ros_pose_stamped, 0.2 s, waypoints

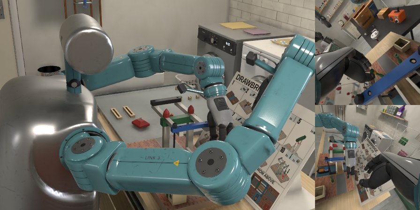R 507 -275 292, -27 27 -93, 71 71 0, 32, tips 15 23 124, 21 70 125, 4 70 125. L 488 -152 138, 1 0 -100, 1 100 0, 23, tips 15 -27 125, 21 -66 125, 4 -66 125. Base. Camera -45 -976 673, 36 85 -39, 92 -38 1
right_pose: {position: {x: 0.5074, y: -0.2754, z: 0.2921}, orientation: {x: -0.375, y: -0.907, z: -0.075, w: 0.177}}
right_gripper: {position: 0.0319}
right_thumb: {thumb_x: 0.0153, thumb_y: 0.0233, thumb_z: 0.1244}
right_index: {index_x: 0.0209, index_y: 0.0705, index_z: 0.1252}
right_middle: {middle_x: 0.0043, middle_y: 0.0700, middle_z: 0.1253}
left_pose: {position: {x: 0.4875, y: -0.1521, z: 0.1384}, orientation: {x: 0.007, y: 1.000, z: 0.002, w: 0.002}}
left_gripper: {position: 0.0233}
left_thumb: {thumb_x: 0.0145, thumb_y: -0.0275, thumb_z: 0.1245}
left_index: {index_x: 0.0208, index_y: -0.0655, index_z: 0.1249}
left_middle: {middle_x: 0.0036, middle_y: -0.0660, middle_z: 0.1253}
base: {forward: 0.0000, left: 0.0000, turn_left: 0.000}

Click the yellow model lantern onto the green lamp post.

right_pose: {position: {x: 0.5070, y: -0.2757, z: 0.2921}, orientation: {x: -0.373, y: -0.908, z: -0.074, w: 0.177}}
right_thumb: {thumb_x: 0.0154, thumb_y: 0.0238, thumb_z: 0.1244}
right_index: {index_x: 0.0209, index_y: 0.0698, index_z: 0.1251}
right_middle: {middle_x: 0.0044, middle_y: 0.0699, middle_z: 0.1253}
left_pose: {position: {x: 0.4874, y: -0.1518, z: 0.1389}, orientation: {x: 0.006, y: 1.000, z: 0.001, w: 0.001}}
left_gripper: {position: 0.0245}
left_thumb: {thumb_x: 0.0146, thumb_y: -0.0272, thumb_z: 0.1245}
left_index: {index_x: 0.0208, index_y: -0.0656, index_z: 0.1249}
left_middle: {middle_x: 0.0036, middle_y: -0.0659, middle_z: 0.1253}
base: {forward: -0.0005, left: -0.0002, turn_left: 0.000}
